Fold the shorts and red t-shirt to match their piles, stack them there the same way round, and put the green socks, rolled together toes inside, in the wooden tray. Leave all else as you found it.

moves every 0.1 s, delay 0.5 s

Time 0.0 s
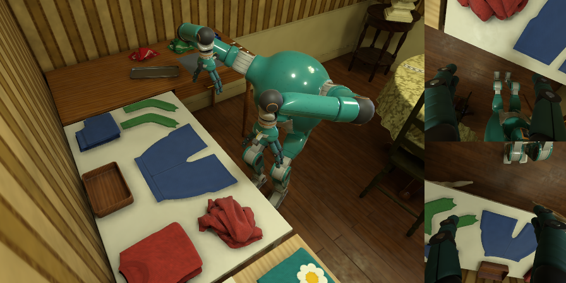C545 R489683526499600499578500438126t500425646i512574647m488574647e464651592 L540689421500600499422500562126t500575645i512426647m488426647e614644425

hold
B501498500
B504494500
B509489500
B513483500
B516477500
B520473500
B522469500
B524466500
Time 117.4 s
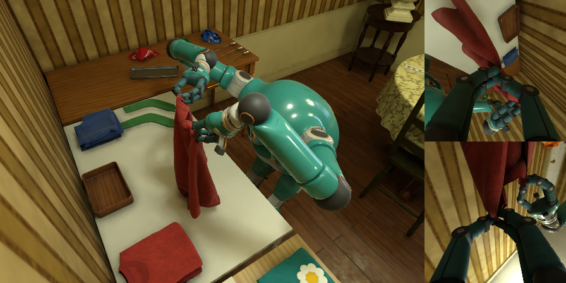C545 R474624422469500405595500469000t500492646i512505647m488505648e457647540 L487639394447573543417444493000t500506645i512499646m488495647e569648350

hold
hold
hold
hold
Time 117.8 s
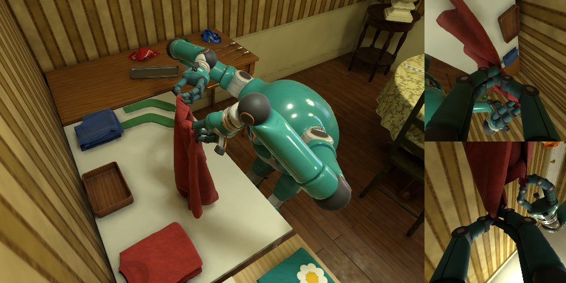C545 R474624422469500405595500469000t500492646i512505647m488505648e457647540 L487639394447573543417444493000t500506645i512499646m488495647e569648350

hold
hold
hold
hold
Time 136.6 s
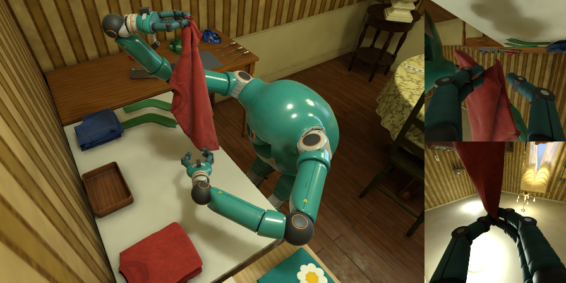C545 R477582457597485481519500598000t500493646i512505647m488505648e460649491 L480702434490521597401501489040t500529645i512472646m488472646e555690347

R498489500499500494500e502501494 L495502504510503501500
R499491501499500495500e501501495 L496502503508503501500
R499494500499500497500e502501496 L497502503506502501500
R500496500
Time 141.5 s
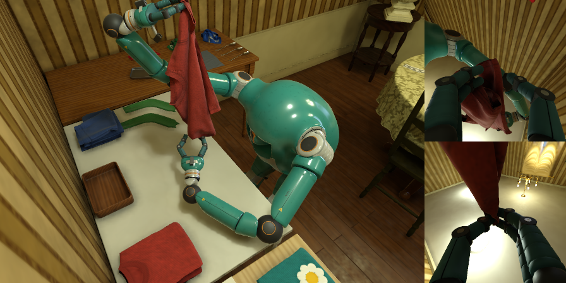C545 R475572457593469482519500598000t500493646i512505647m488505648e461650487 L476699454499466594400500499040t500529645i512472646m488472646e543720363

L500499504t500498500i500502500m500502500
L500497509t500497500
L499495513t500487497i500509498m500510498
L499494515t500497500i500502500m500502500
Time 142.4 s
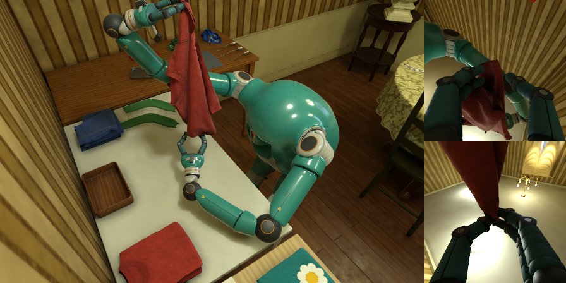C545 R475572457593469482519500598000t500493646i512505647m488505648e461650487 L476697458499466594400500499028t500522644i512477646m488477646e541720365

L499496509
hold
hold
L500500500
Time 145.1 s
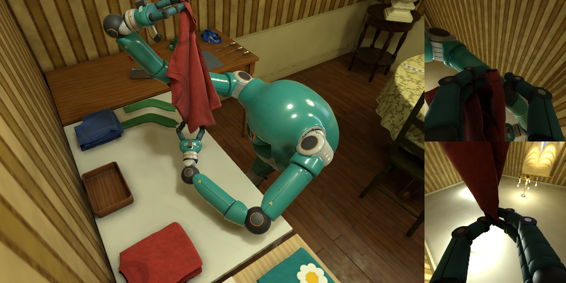C545 R475572457593469482519500598000t500493646i512505647m488505648e461650487 L474693471499466594400500499032t500525646i512476646m488476647e534720371

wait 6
Lt500495500i500505500m500505500
hold
Lt500495500i500505500m500505500
L501499500t500495500i500505500m500505500
Lt500495500i500505500m500505500
L500500500t500495500i500505500m500505500
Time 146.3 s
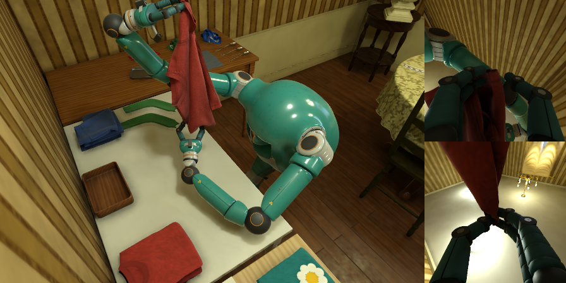C545 R475572457593469482519500598000t500493646i512505647m488505648e461650487 L474693471499466594400500499030t500524646i512477647m488477647e534720371

Lt500495500i500505500m500505500
Lt500495500i500505500m500505500
Lt500495500i500505500m500505500
Lt500495500i500505500m500505500
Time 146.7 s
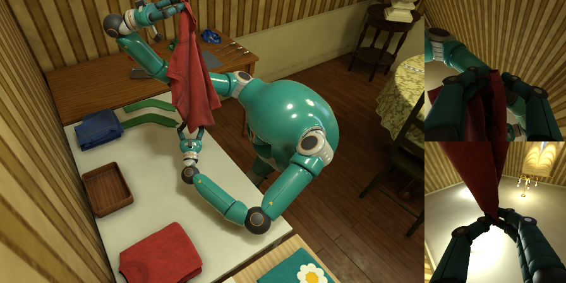C545 R475572457593469482519500598000t500493646i512505647m488505648e461650487 L474693471499466594400500499017t500517646i512483647m488483647e534720371

Lt500495500i500505500m500505500
Lt500495500i500505500m500505500
Lt500495500i500505500m500505500
Lt500494500i500506500m500506500
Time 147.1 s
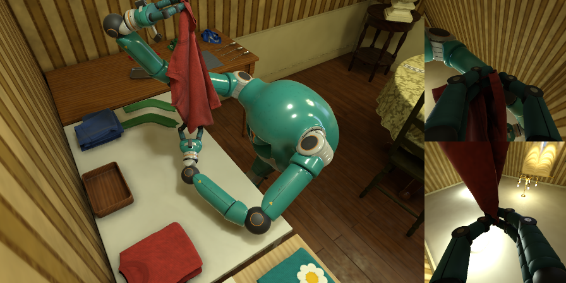C545 R475572457593469482519500598000t500493646i512505647m488505648e461650487 L474693471499466594400500499006t500511646i512489647m488489647e534720371

Lt500494499i500507499m500507499
Lt500489495i500509496m500509496
Lt500477487i500519491m500519491
Lt500467478i500526485m500526485
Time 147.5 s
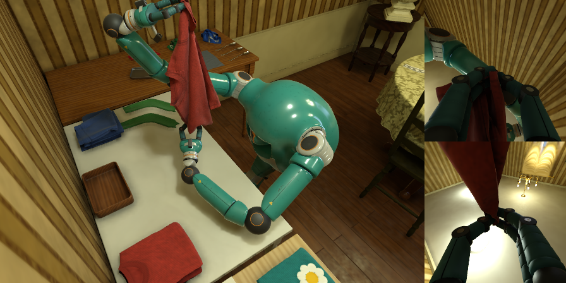C545 R475572457593469482519500598000t500493646i512505647m488505648e461650487 L474693471499466594400500499000t500508646i512493647m488493648e534720371

Lt500467477i500527484m500527484
L500499500t500468478
hold
L501499500i500525485
L501499500
hold
L500499500
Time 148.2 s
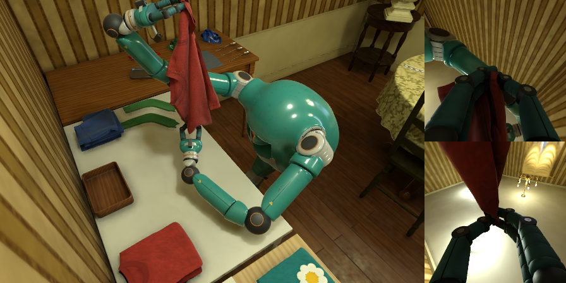C545 R475572457593469482519500598000t500493646i512505647m488505648e461650487 L474693471499466594400500499000t500505646i512496647m488495648e534720371

hold
L501498500
hold
hold
hold
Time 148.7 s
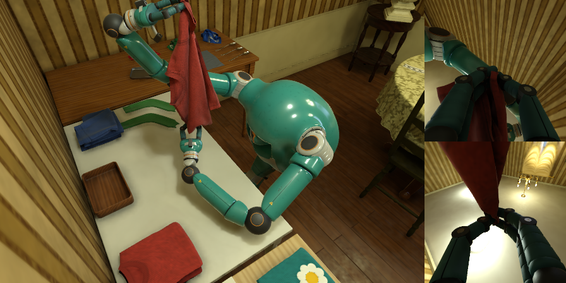C545 R475572457593469482519500598000t500493646i512505647m488505648e461650487 L474692471499466594400500499000t500505646i512496647m488495648e534719371

hold
hold
hold
hold
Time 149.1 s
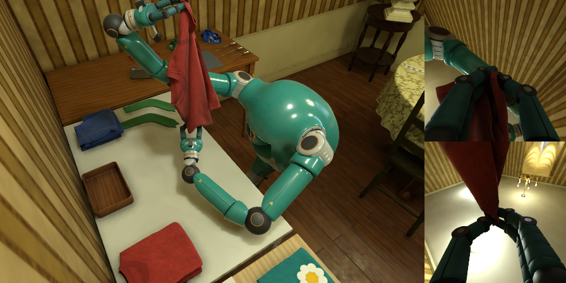C545 R475572457593469482519500598000t500493646i512505647m488505648e461650487 L474692471499466594400500499000t500505646i512496647m488495648e534719370

R500500501500503500500 L497497496498498501500
R499501501500507500500 L493493491495495502500
R498502502500511501500 L490490486493493503500
R498502502500514501500 L489489483491492503500
R498502503500515500500 L489487480490491503500
R498503503500514500500 L489487479490491503500t500469479
R497505502500514500500 L490487478491491503500
R497505502500514500500 L490487478491491503500
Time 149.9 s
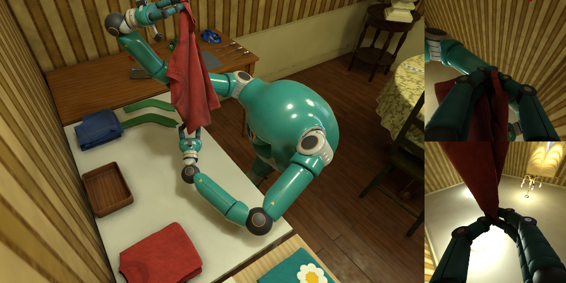C545 R475573457591469473528500596000t500493646i512505647m488505648e459653490 L472689468494472596400497493000t500505646i512496647m488495648e535714367

R497505502500514500500 L490487477490491503500
R497505503500514500500 L490487476490491503500
R497506502500514500500e491512522 L491487476490491504500
R497506502500513500500e493512520 L491487476490492504500
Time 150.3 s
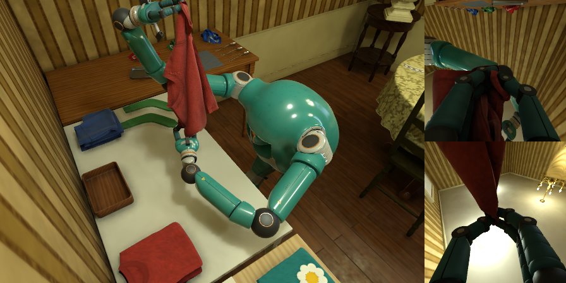C545 R473574458583470454549500587000t500493646i512505647m488505648e454660496 L467684459482485597402491480000t500504646i512496647m488495648e538702359

R497507502500512500500e494511517 L492487476489492504500e511468492
R496508501500511500500 L492489476488493504500e513467493
R498507503500510501500 L493486475488493505500
R496510502500510500500 L494490474488493504500
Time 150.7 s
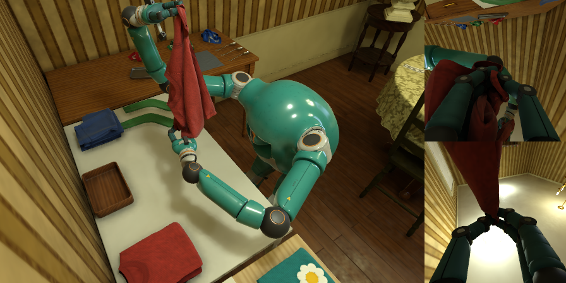C545 R472576458571470437566500575000t500493646i512505647m488505648e451666503 L462679449469498595407482469000t500504646i512496647m488495648e543690353

R496510502500510500500 L494488473488493504500
R496511502500510500500 L494488472488493504500
R496511503500510500500 L494488472488492504500
R496512502500511500500 L495487472488492504500
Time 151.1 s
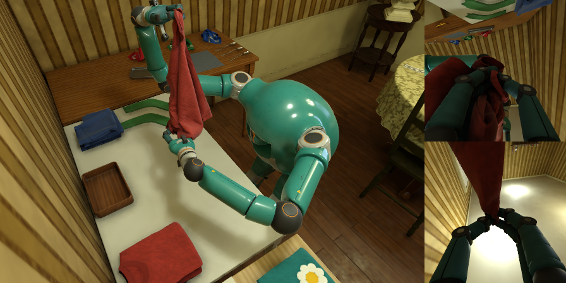C545 R470580459560470426578500563000t500493646i512505647m488505648e448671511 L458674438458512590412470463000t500504646i512496647m488495648e548677350

R496512502500511501500 L496487472488493504500
R497512501500510501500 L497488473488493504500
R497511501500510500500 L497488474488493504500
R497511501501510500500 L498487476488493504500
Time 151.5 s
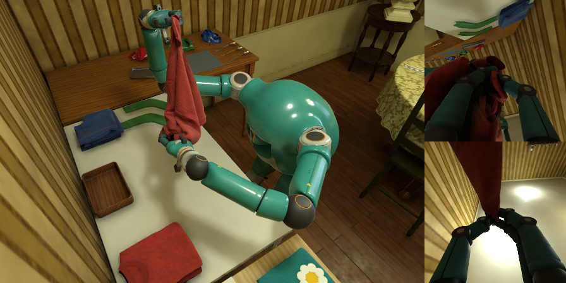C545 R468584460547470417587500550000t500493646i512505647m488505648e447676518 L455669426448524582419458460000t500504646i512496647m488495648e554666349

R496512501500510500500 L498487476487494504500
R497511501500511500500 L498487477487495503500
R497511500500511500500 L498486477487495503500
R497511500500511500500 L500485477486496503500
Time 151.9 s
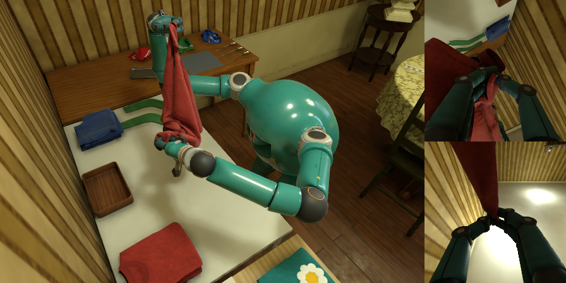C545 R466589460534470411594500535000t500493646i512505647m488505648e447681525 L453664414438534570426446461000t500504645i512496647m488495648e560658349

R497512500500511500500 L500485478486496503500
R497512500500511500500e505503524 L499485479486496503500
R497511500500511500500e505502522 L500485479486496503500
R497511500500511500500 L500485479486496503500e505485506
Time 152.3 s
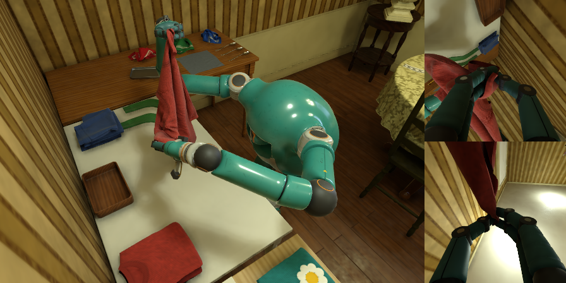C545 R464594461518470406598500519000t500493646i512505647m488505648e448684534 L452659403430543557432435466000t500504645i512496647m488495648e563652350

R498511499500511500500 L501484479486496503500
R498512499500511500500 L501484481486496502500
R497512499500511500500 L502484481486496502500
R497511499500511500500 L502485482487497503500
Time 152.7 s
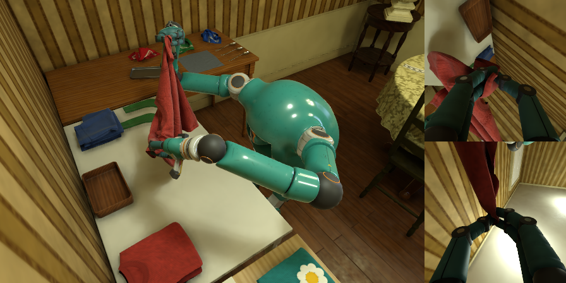C545 R462599461502470405600500502000t500493646i512505647m488505648e450686543 L452652393425550543437426477000t500504645i512496647m488495648e565647351

R498509499500509500500 L502487486489497503500
R499506499500506501500 L502491490492497502500
R499504499501503500500
L500499498
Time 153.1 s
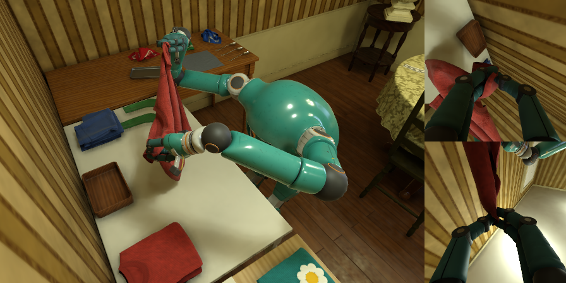C545 R460604460486469406599500486000t500493646i512505647m488505648e452687550 L452646384421555528441420490000t500504645i512496647m488495648e567641354

R500500500500500500500
hold
L500500501499500500500
hold
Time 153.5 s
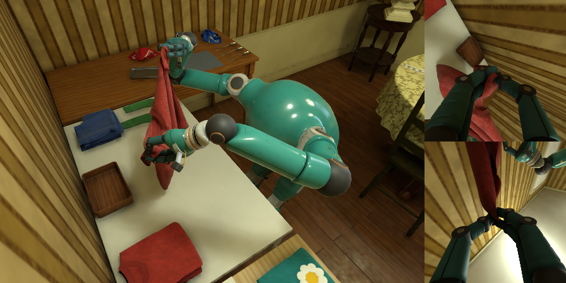C545 R459607460477469408597500476000t500493646i512505647m488505647e453687552 L453641379418555519444417498000t500503645i512496647m488495648e568639355

hold
hold
hold
hold
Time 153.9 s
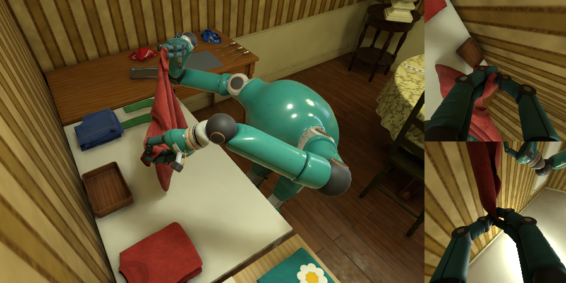C545 R459607460477469408597500476000t500493646i512505647m488505647e453687552 L453641379418555518444417498000t500503645i512496647m488495648e568639355

hold
hold
hold
hold
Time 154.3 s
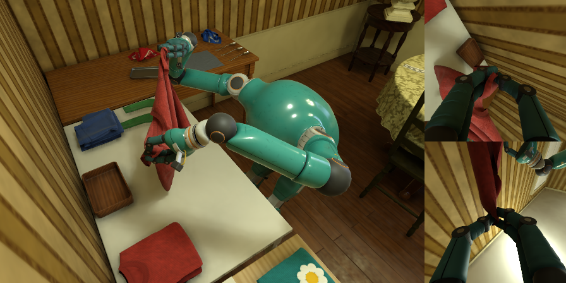C545 R459607460477469408597500476000t500493646i512505647m488505647e453687552 L453641379418555518444417498000t500503645i512496647m488495648e568639355

hold
hold
hold
hold
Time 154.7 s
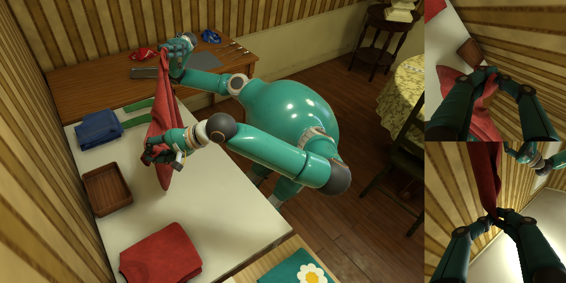C545 R459607460477469408597500476000t500493646i512505647m488505647e453687552 L453641379418555518444417498000t500503645i512496647m488495648e568639355

hold
hold
hold
hold
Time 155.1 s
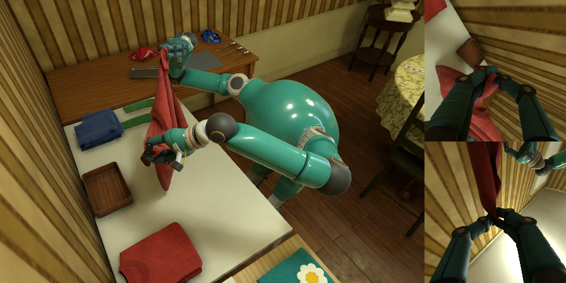C545 R459607460477469408597500476000t500493646i512505647m488505647e453687552 L453641379418555518444417498000t500503645i512496647m488495648e568639355

hold
hold
hold
hold
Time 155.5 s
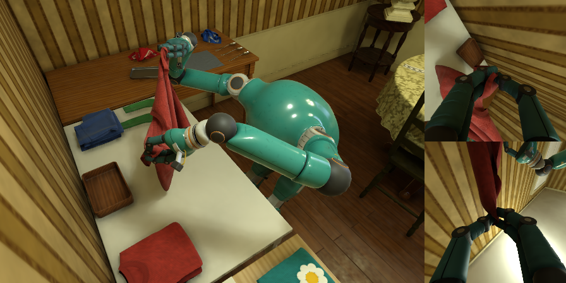C545 R459607460477469408597500476000t500493646i512505647m488505647e453687552 L453641379418555518444417498000t500503645i512496647m488495648e568639355

hold
hold
hold
hold
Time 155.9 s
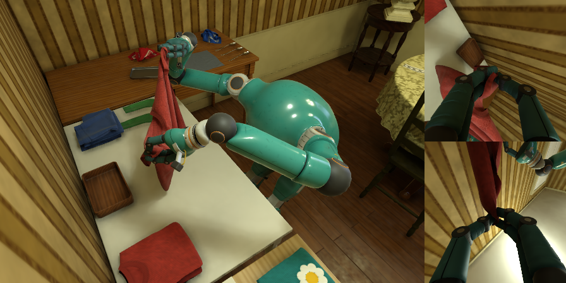C545 R459607460477469408597500476000t500493646i512505647m488505647e453687552 L453641379418555518444417498000t500503645i512496647m488495648e568639355

hold
hold
hold
hold
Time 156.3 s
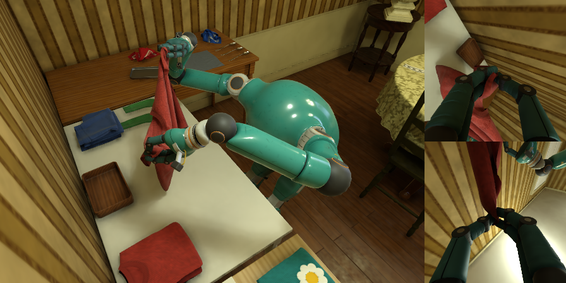C545 R459607460477469408597500476000t500493646i512505647m488505647e453687552 L453641379418555518444417498000t500503645i512496647m488495648e568639355

hold
hold
hold
hold
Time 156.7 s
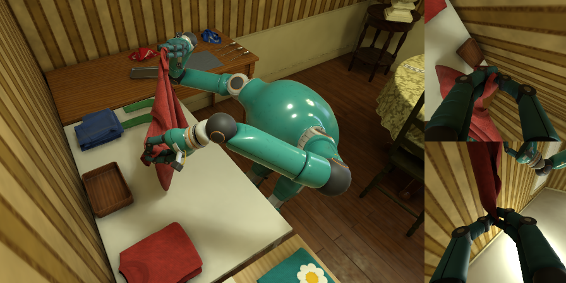C545 R459607460477469408597500476000t500493646i512505647m488505647e453687552 L453641379418555518444417498000t500503645i512496647m488495648e568639355

hold
hold
hold
hold
hold
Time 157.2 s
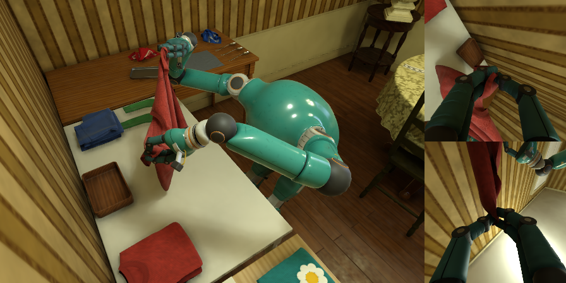C545 R459607460477469408597500476000t500493646i512505647m488505647e453687552 L453641379418555518444417498000t500503645i512496647m488495648e568639355

hold
hold
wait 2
Re505494513
Re513483528
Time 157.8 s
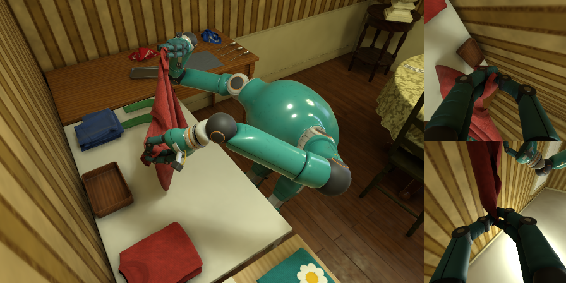C545 R459607460477469408597500476000t500493646i512505647m488505647e453687552 L453641379418555518444417498000t500503645i512496647m488495648e568639355

Re517480535
Re519478531
Re521477531
R499500500e523475528 Le498502499
Re524474524
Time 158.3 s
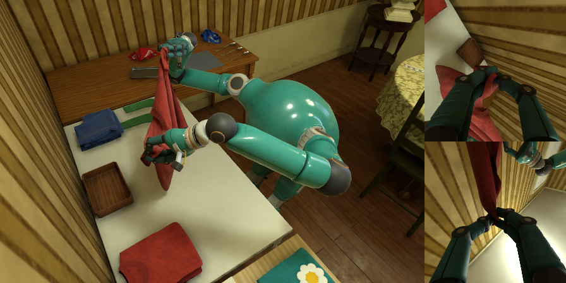C545 R459607460477469408597500476000t500493646i512505647m488505647e455683558 L453641379418555518444417498000t500503645i512496647m488495648e568639355

R500501500e523477521
R500501500500500499500e522477516
Re520480513
Re515485509
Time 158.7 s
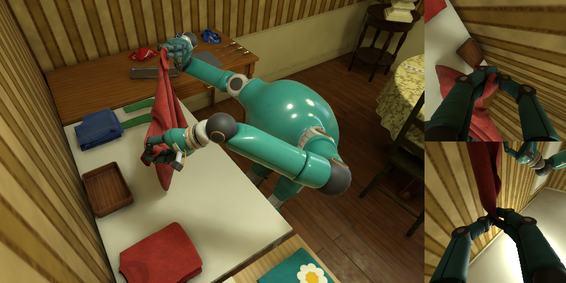C545 R459607460477469408597500476000t500493646i512505647m488505647e464673571 L453641379418555518444417498000t500503645i512496647m488495648e568639355

Re511489506
hold
Re505496502
hold
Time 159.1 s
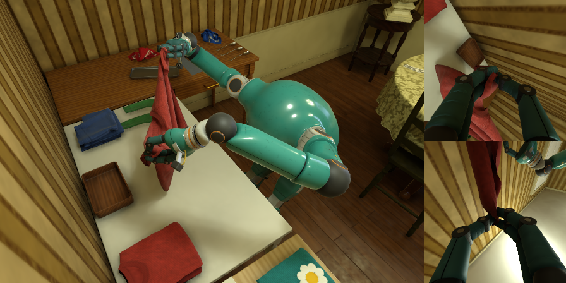C545 R459607460477469408597500476000t500493646i512505647m488505647e474664578 L453641379418555518444417498000t500503645i512496647m488495648e568640354

hold
hold
hold
hold
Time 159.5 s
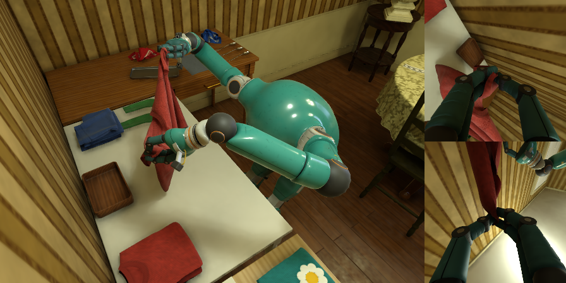C545 R459607460477469408597500476000t500493646i512505647m488505647e477660580 L453641379418555518444417498000t500503645i512496647m488495648e568640354

hold
hold
hold
hold
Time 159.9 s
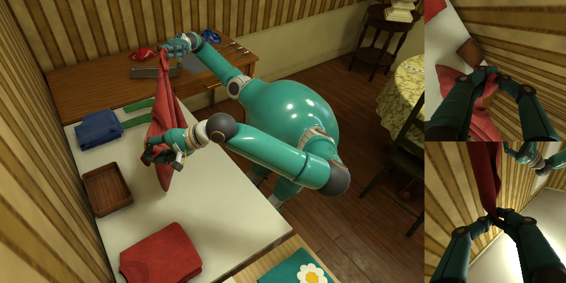C545 R459607460477469408597500476000t500493646i512505647m488505648e477660580 L453641379418555518444417498000t500503645i512496647m488495648e568640355

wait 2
R500504497502500503500 L504498491500499500500
R500509495503500506500 L509496480500497500500
R500513493504500508500 L514494470500495501500
R500515491505500509500 L516493466499494501500
R499517490506499510500 L517491463499494501500
R499517490506499510500 L517491463499494501500
R499516490505500510500 L516492464499494501500
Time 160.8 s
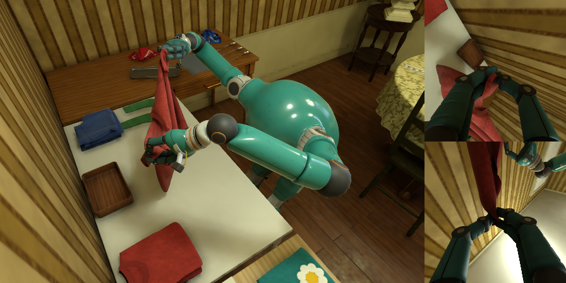C545 R459609459478470407597505476000t500493646i512505647m488505648e477660580 L454641375418555517444417497000t500503645i512496647m488495648e570640354

R500516490505500510500 L516492464499494501500
R500514492505500508500 L513494471499495501500
R500510494504500508500 L509496479499496501500
R500505497504502517500 L504497489
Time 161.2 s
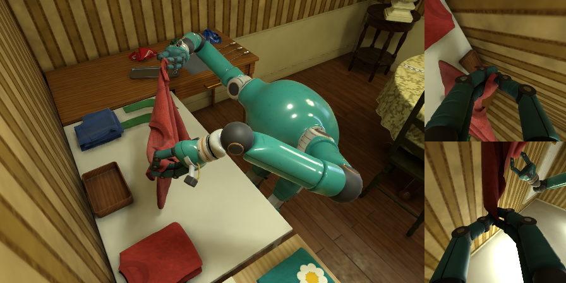C545 R459616455483475405595520478000t500493646i512505647m488505648e478658580 L461637360416554509446416493000t500503645i512496647m488495648e576642351

R499501499504506528500
R500499500504507533500
R500501500505507533500 L500500501
R501500500505506534500
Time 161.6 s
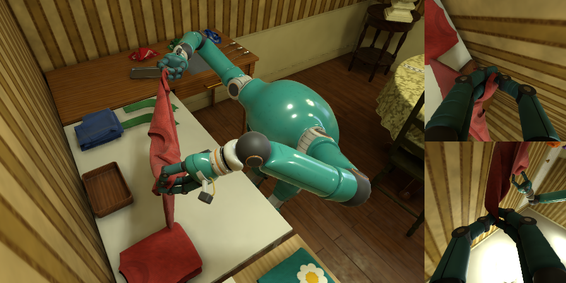C545 R459622451486480403592534479000t500493646i512505647m488505648e480654579 L467634347415552502448415490000t500503645i512496647m488495648e580644350

R500500500504506534500
R499501500504507533500
R499501500505507533500
R501499500505506534500
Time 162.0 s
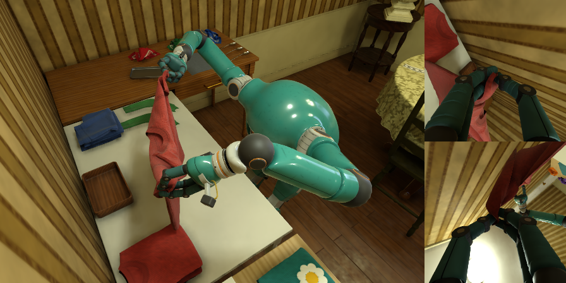C545 R459622451485481403565572476000t500493646i512505647m488505648e481653579 L467634346415552501448415490000t500503645i512496647m488495648e580644350

R501499500505506534500
R500501500504507533500
R500501500504507534500
R500500500505506534500
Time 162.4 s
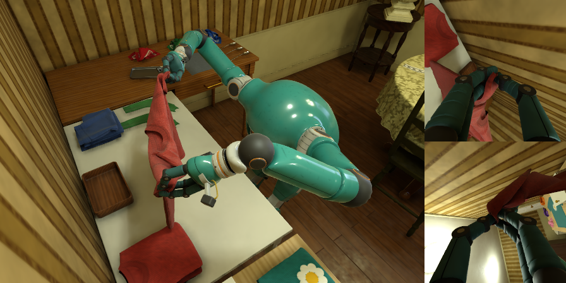C545 R459622451485480403519596478000t500493646i512505647m488505648e481652579 L467634346415552501448415490000t500503645i512496647m488495648e580644350

R500500500505506533500
R500500500504506533500
R500500501504507534500
R499500501505507534500
